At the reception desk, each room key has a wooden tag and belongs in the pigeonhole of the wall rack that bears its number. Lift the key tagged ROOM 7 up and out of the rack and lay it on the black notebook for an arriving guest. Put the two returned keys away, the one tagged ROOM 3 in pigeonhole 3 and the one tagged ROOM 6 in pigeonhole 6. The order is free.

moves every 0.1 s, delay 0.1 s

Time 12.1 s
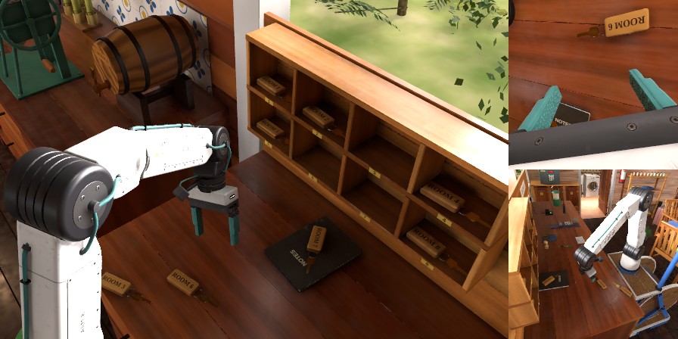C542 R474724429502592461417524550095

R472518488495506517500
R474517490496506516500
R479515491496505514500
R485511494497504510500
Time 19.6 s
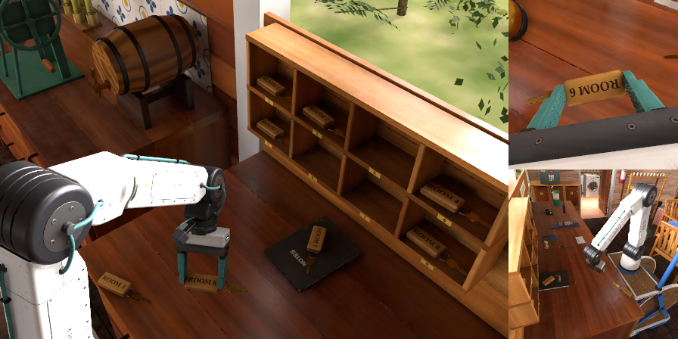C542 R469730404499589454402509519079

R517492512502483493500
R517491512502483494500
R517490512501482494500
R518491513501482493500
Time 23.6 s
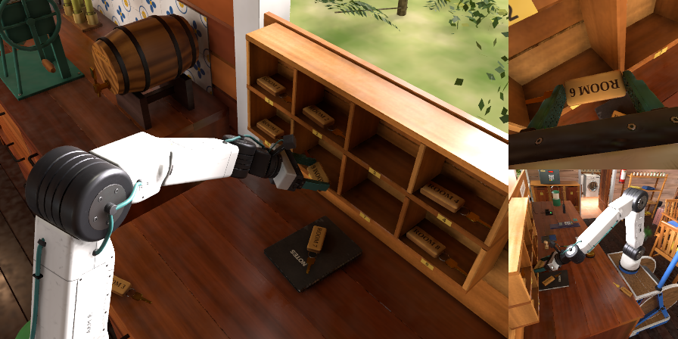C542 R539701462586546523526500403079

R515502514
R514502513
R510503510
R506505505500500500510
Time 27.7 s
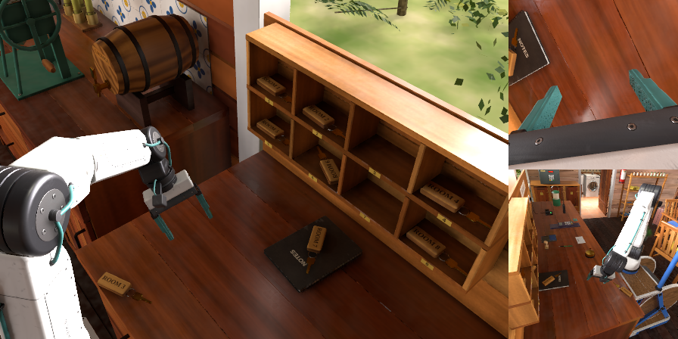C542 R458722437536591482411528465095

R471510489499517508500
R471510489498516508500
R471509489497516508500
R471509490495517508500
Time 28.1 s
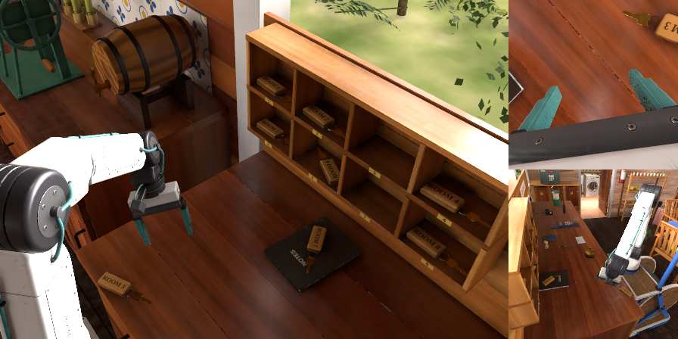C542 R445726432519594473402516488095

R471508490495517507500
R472508490494516507500
R472508489493516507500
R472508490493516507500
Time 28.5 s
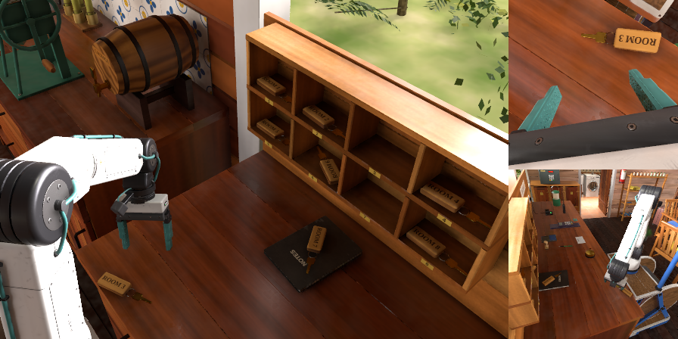C542 R433730428501593462401506513095

R472507490492516506500
R473507490491515506500
R475507491491514506500
R479505492492511504500
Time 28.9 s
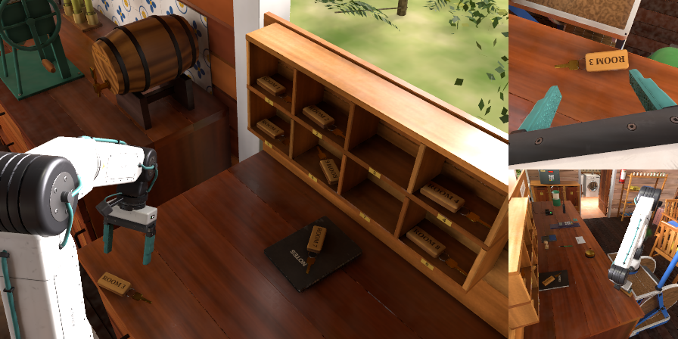C542 R420733424482586453406500535095

R485504495494508503500
R492502497497505502500
hold
hold
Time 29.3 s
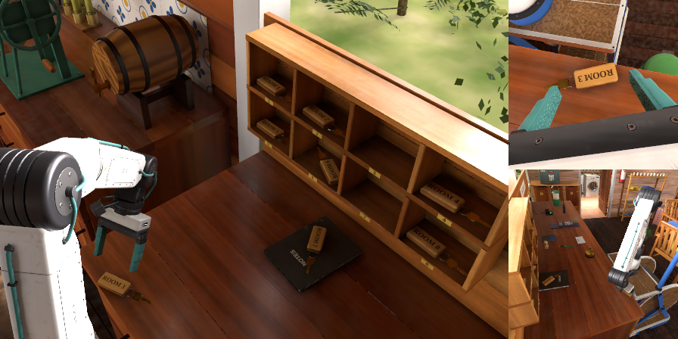C542 R415735422474582449411500545095

hold
R497512494
R493523488500499500500
R493525488
R495523491
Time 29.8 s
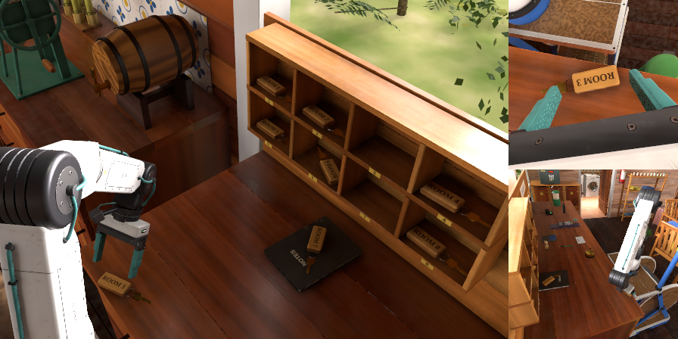C542 R413740419474582449411500545095

R497520494
R498515496
R499508498
hold
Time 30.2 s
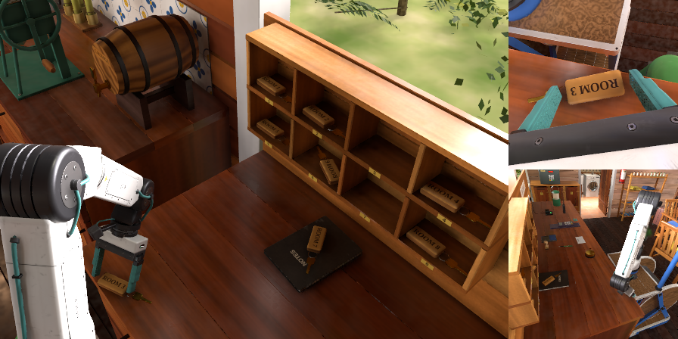C542 R412748416475582449410500545095

R500500500
R500500500500500500460
R500500500500500500460
R500499500500500500460
hold
R500500500
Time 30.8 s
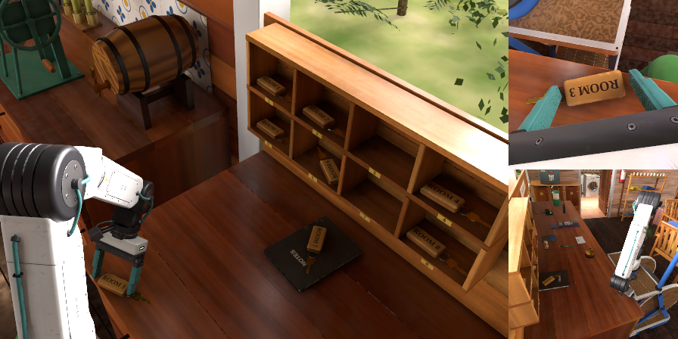C542 R412749416475582449410500545092

R500500500500500500460
R500500500500500500490
R500500500500500500490
R500500500500500500490
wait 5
R501485502
R504470504501499500500
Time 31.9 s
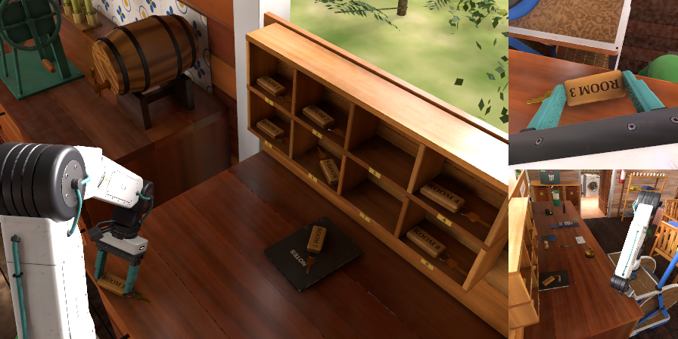C542 R412748416475582448410500544079

R512461504505496500500
R521461503509493499500
R527469502512490498500
R530481502513488498500
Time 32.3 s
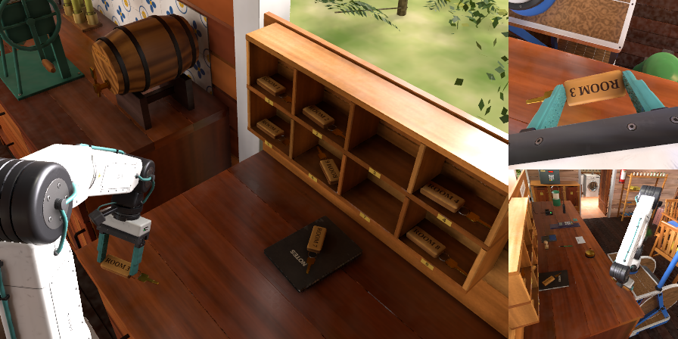C542 R419732418479587456407497537079

R531486501513487497500
R532485501513487495500
R533485501513487494500
R533485501512486494500
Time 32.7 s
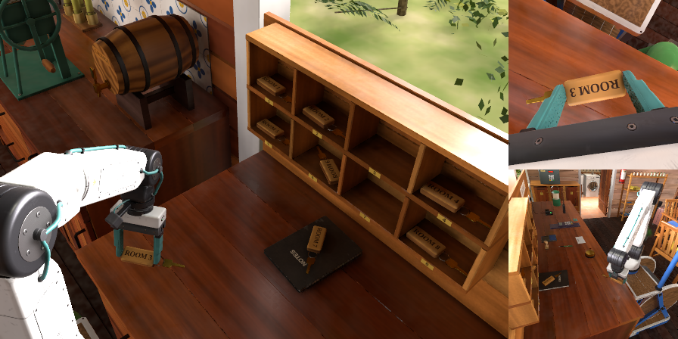C542 R433725418491595471402496518079

R533484501511486493500
R534484501510486492500
R535483500509485492500
R535483500508485491500
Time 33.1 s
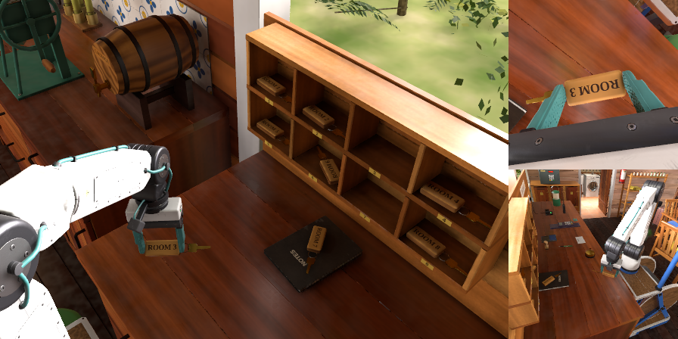C542 R448718419505599487400505496079

R535482501507485490500
R535482501506485489500
R536482500504485489500
R536482500503485488500
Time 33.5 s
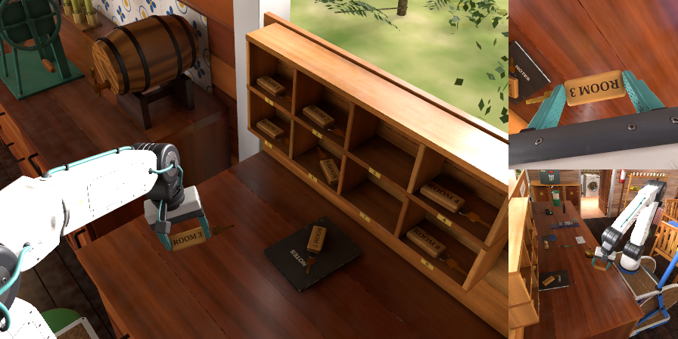C542 R463710419521598500406521474079

R536481500502485488500
R535481500501485488500
R535482500499486487500
R535481499498486487500
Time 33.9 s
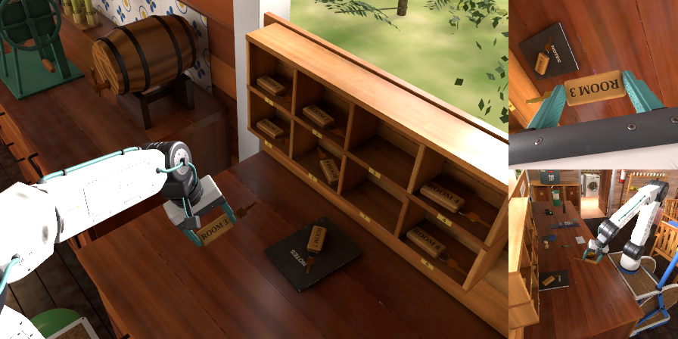C542 R479702419537592509419537455079

R535481499498486487500
R535481499497486487500
R535482499495487488500
R534482499494487488500
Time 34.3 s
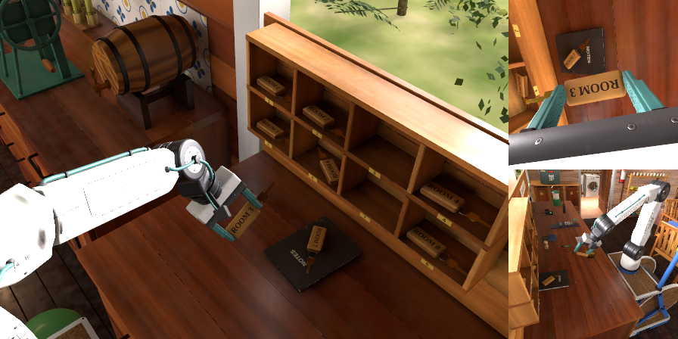C542 R495694418552584515439548437079

R533482499493487487500
R533481499493487487500
R533482499493488488500
R533482499492488488500
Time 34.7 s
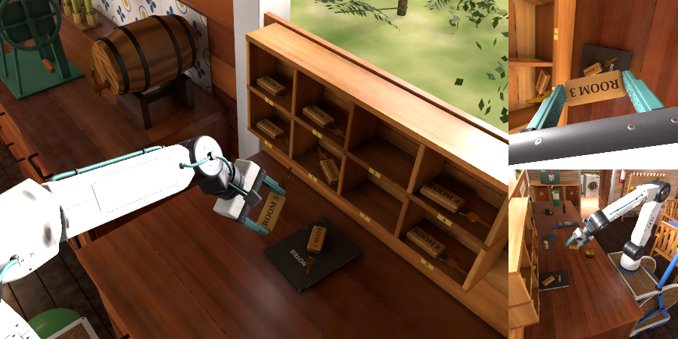C542 R510686418563576518463550422079

R532482499491488488500
R531482498490489488500
R531482498490489488500
R531482499489489488500
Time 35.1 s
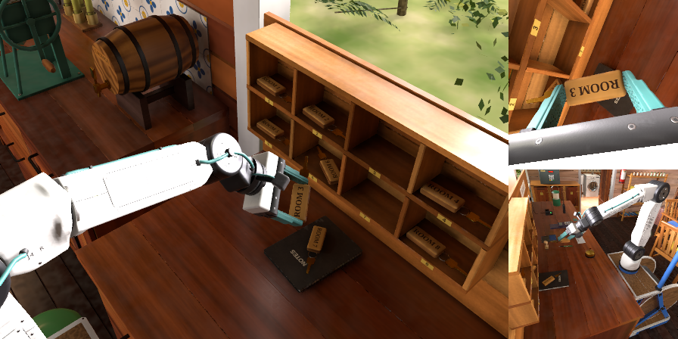C542 R524678417572566520486542410079

R531482499489490488500
R530482499489490488500
R530483498488490489500
R530483498488491489500
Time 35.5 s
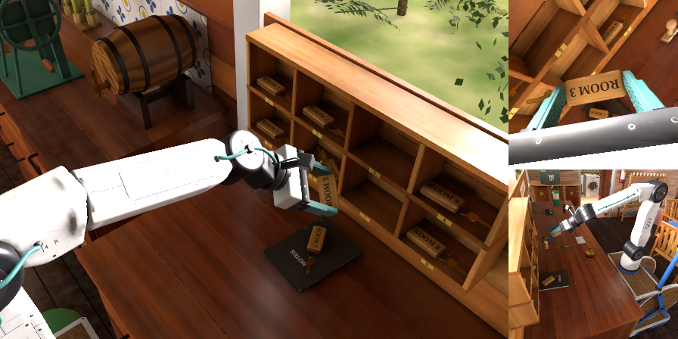C542 R538670417580556522508526404079

R529483499488491489500
R527484499488491490500
R522487499490493492500
R516490499493495494500
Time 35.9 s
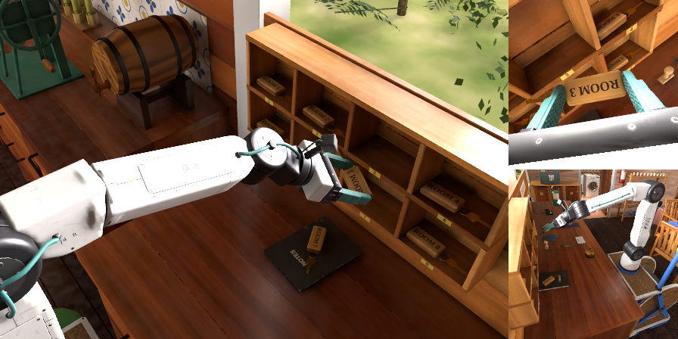C542 R550663416585548523523506403079

R509494499496498496500
hold
R500500500
hold
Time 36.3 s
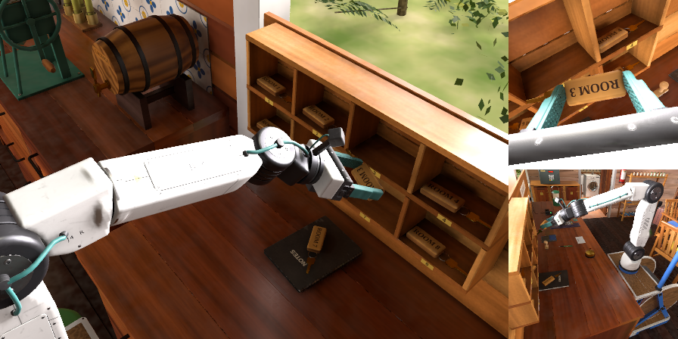C542 R553661416586545523526500403079

R501501501
R508504508
R516507515
R521509520
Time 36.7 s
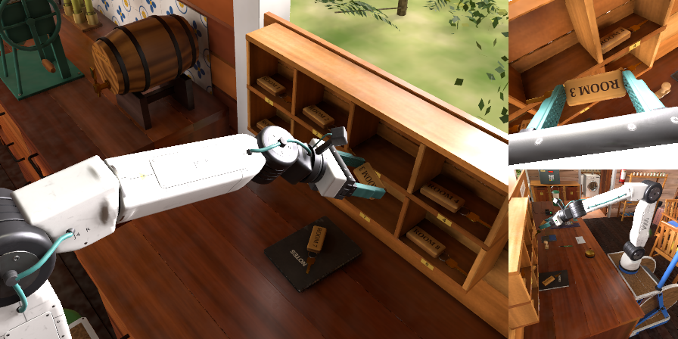C542 R556663418586546523526500403079

R521507521
R520506522
R518504522
R517503520
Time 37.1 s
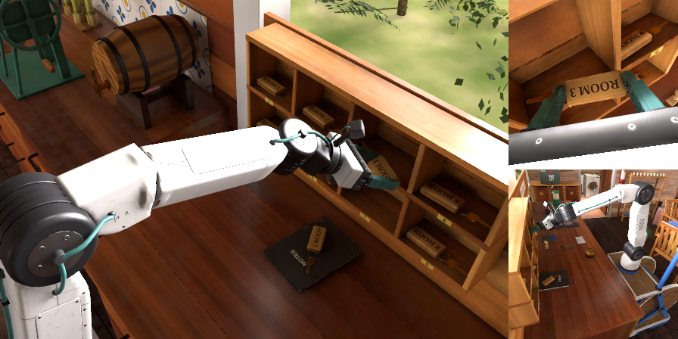C542 R565666428586546523526500403079

R516502517
R515501515
R514502513
R510504509
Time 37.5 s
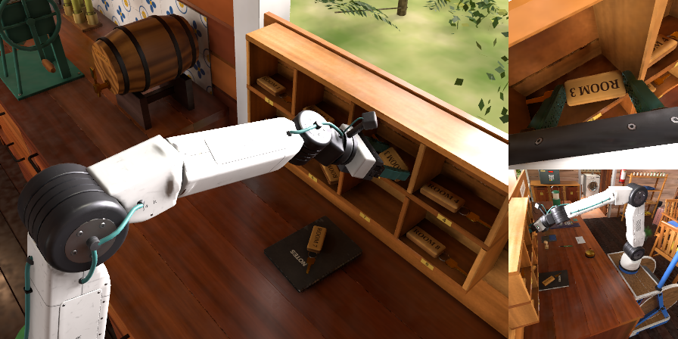C542 R572667435586546523526500403079

R506505505500500500510
R503503502500500500508
hold
hold
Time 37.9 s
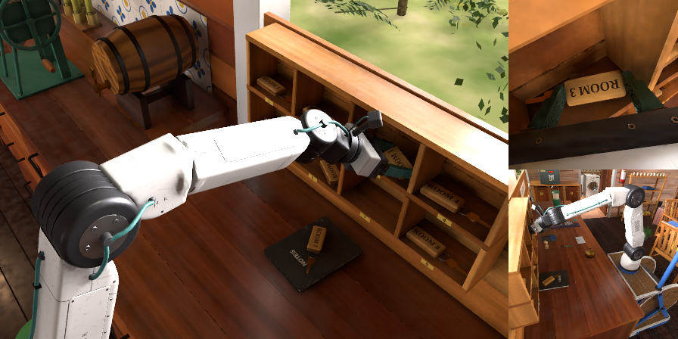C542 R574668437586546523526500403089

hold
hold
hold
hold
R490494496
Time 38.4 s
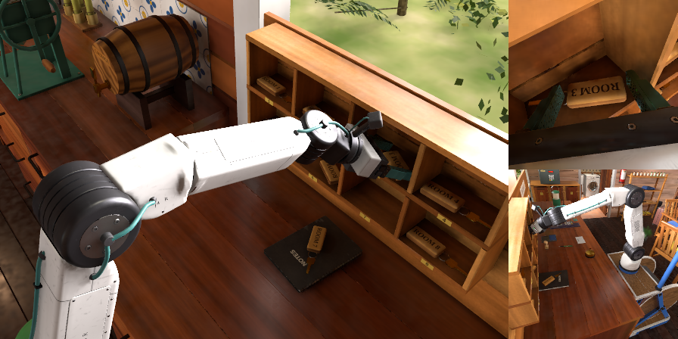C542 R575669437586546523526500403087

R480489493
R474487491501500500503
R473490490500500500508
R466488485
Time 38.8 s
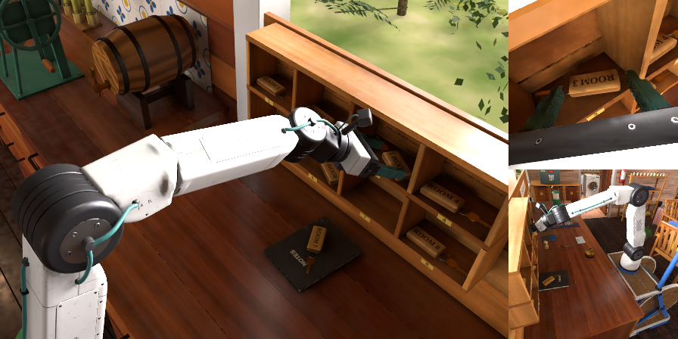C542 R567665435586546523526500403087

R461488481500500500518
R461487477
R465488476500500501505
R472489478
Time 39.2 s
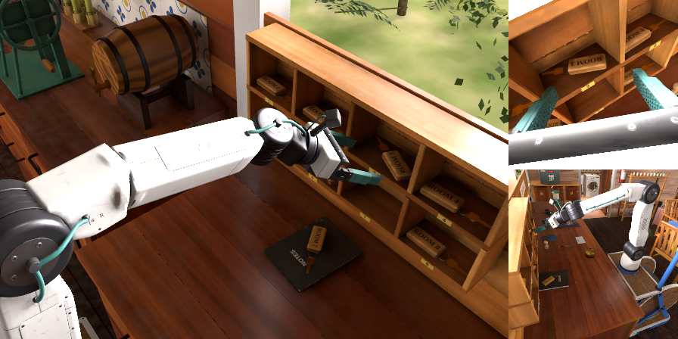C542 R551660427586545523526500403105

R480492484
R490496492
R497499497500500500500
hold
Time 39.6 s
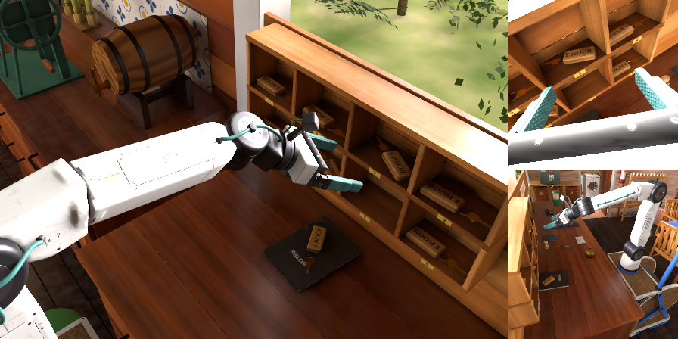C542 R542656420586546523526500403110

R500499500
hold
hold
hold
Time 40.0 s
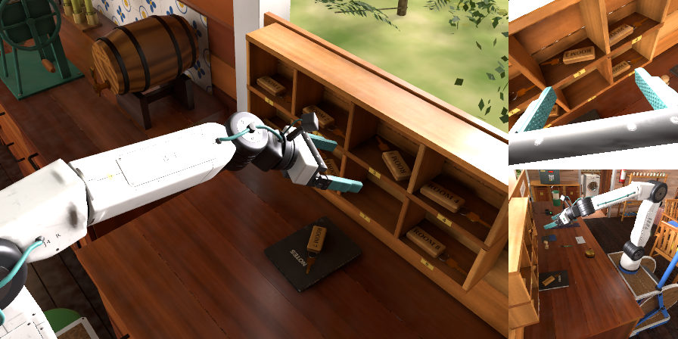C542 R542656420586545523526500403110

hold
hold
hold
hold
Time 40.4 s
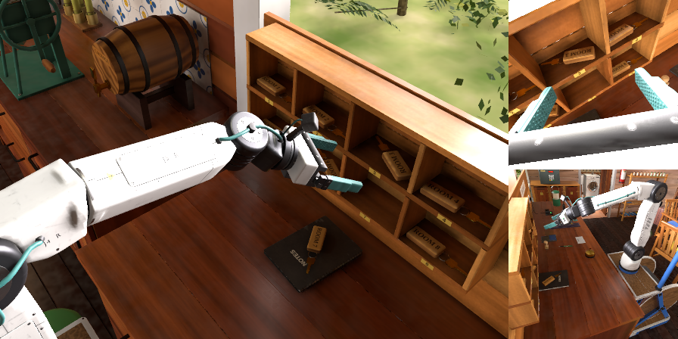C542 R542656420586545523526500403110

done
